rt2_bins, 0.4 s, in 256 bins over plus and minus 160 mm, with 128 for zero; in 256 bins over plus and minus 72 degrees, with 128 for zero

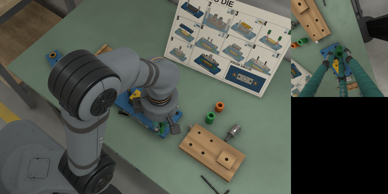R 400 -158 133, 1 0 -100, -96 -27 -1, 28. Camera 111 -365 970, 36 32 -88, 61 -79 -4

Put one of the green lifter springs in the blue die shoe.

0 150 192 159 128 128 137 255
